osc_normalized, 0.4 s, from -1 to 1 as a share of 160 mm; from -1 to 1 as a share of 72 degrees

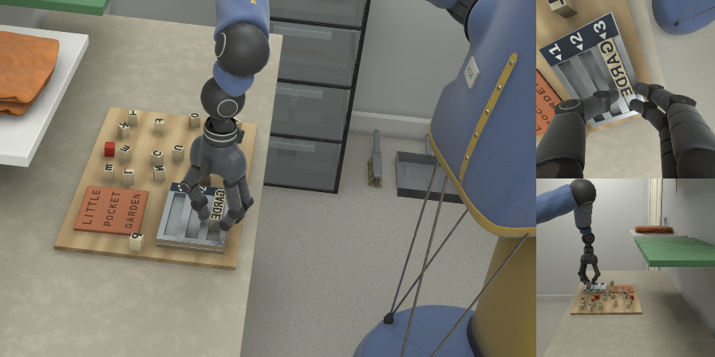R 689 85 60, 1 0 -100, -74 67 0, 20, tips 0 -22 176, 15 23 178, -15 18 176. Base. Camera 955 1358 1148, -22 -76 -61, -97 21 9

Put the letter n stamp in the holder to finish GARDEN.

[0.014, -0.030, 0.123, 0.000, 0.000, 0.000, 0.69, 0.000, 0.000, 0.000, 0.000, 0.000, 0.000, 0.000, 0.013, 0.006, 0.000, 0.000, 0.000]
